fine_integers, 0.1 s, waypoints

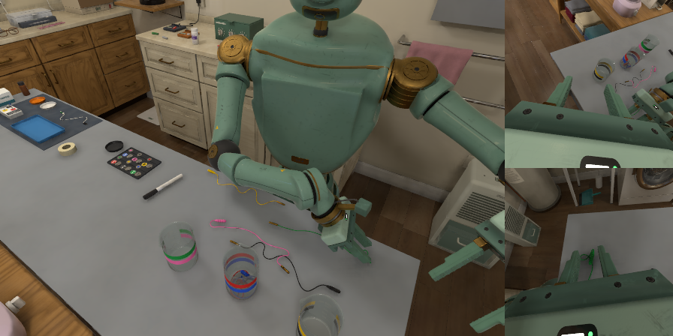R 466 228 33, -3 72 -69, 100 4 0, 34. L 637 320 216, 47 -60 -64, -78 -62 1, 60. Camera 905 130 593, -70 -28 -65, -38 93 0
46569,22795,3268,-17056,-17766,-7221,3354,63701,31993,21616,22972,-11093,10696,6023

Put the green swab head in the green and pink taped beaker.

46525,22371,2068,-17061,-17763,-7217,2760,63734,31967,21694,22976,-11100,10668,6023
